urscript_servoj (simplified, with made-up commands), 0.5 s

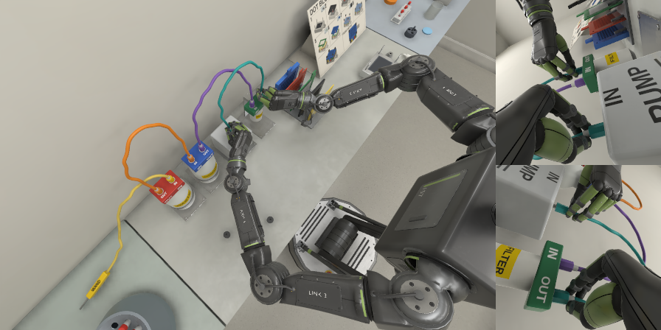R joints 75 36 -97 88 -48 -29 56, 676 -77 988, 99 -7 -15, 11 96 27, 5, tips 15 33 124, 25 51 126, 6 55 126, -10 43 56, -22 42 51. L joints 54 35 -62 75 -16 18 5, 676 94 960, 95 -25 -18, 20 94 -27, 4, tips 15 -33 125, 24 -51 126, 7 -52 126, -10 -41 56, -22 -42 51. Torso joints 401. Base. Camera 356 352 1670, 24 -25 -94, -76 -65 -2
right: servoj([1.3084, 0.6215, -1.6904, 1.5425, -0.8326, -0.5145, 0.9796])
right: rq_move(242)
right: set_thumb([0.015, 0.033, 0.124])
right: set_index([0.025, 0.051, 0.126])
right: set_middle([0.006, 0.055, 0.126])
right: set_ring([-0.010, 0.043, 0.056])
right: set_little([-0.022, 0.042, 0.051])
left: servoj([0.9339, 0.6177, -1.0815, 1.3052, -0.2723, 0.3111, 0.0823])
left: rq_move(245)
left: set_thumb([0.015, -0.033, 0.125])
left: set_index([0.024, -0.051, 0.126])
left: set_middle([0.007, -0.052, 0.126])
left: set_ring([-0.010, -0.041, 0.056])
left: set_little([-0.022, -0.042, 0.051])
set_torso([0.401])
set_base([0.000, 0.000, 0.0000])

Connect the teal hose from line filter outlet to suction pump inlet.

right: servoj([1.3097, 0.6234, -1.7002, 1.5407, -0.8083, -0.4978, 0.9725])
right: rq_move(255)
right: set_thumb([0.021, 0.074, 0.104])
right: set_index([0.018, 0.031, 0.116])
right: set_middle([0.005, 0.034, 0.114])
right: set_ring([-0.010, 0.044, 0.055])
right: set_little([-0.021, 0.041, 0.051])
left: servoj([0.9191, 0.6057, -1.0714, 1.2822, -0.2746, 0.3279, 0.0676])
left: rq_move(255)
left: set_thumb([0.020, -0.074, 0.104])
left: set_index([0.017, -0.030, 0.116])
left: set_middle([0.004, -0.030, 0.113])
left: set_ring([-0.010, -0.042, 0.056])
set_base([0.000, 0.000, 0.0002])
